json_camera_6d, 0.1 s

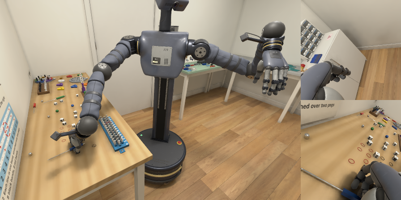R -355 230 685, -20 90 39, -65 -42 63, 12, tips 18 28 106, 17 66 108, 7 43 74, -10 41 64, -22 39 59. L 442 -58 587, -3 88 47, 25 -44 86, 96, tips 15 12 123, 21 -106 124, 4 -106 125, -13 -107 122, -28 -104 102. Base. Camera 530, 3 -88 -47
{"right": {"position": [-0.355, 0.230, 0.685], "rotation": [-0.731, 0.126, -0.671, -0.651, -0.421, 0.631], "gripper": 0.012, "thumb": [0.018, 0.028, 0.106], "index": [0.017, 0.066, 0.108], "middle": [0.007, 0.043, 0.074], "ring": [-0.010, 0.041, 0.064], "little": [-0.022, 0.039, 0.059]}, "left": {"position": [0.442, -0.058, 0.587], "rotation": [-0.967, -0.141, 0.211, 0.252, -0.444, 0.860], "gripper": 0.096, "thumb": [0.015, 0.012, 0.123], "index": [0.021, -0.106, 0.124], "middle": [0.004, -0.106, 0.125], "ring": [-0.013, -0.107, 0.122], "little": [-0.028, -0.104, 0.102]}, "base": [0.000, 0.000, 0.000]}

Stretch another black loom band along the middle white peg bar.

{"right": {"position": [-0.355, 0.227, 0.683], "rotation": [-0.731, 0.126, -0.670, -0.651, -0.421, 0.631], "gripper": 0.012, "thumb": [0.018, 0.028, 0.107], "index": [0.017, 0.066, 0.108], "middle": [0.007, 0.043, 0.074], "ring": [-0.010, 0.042, 0.064], "little": [-0.021, 0.039, 0.059]}, "left": {"position": [0.442, -0.058, 0.587], "rotation": [-0.967, -0.142, 0.211, 0.252, -0.444, 0.860], "gripper": 0.096, "thumb": [0.015, 0.012, 0.123], "index": [0.021, -0.106, 0.124], "middle": [0.004, -0.106, 0.125], "ring": [-0.013, -0.107, 0.122], "little": [-0.028, -0.104, 0.102]}, "base": [0.000, 0.000, 0.000]}
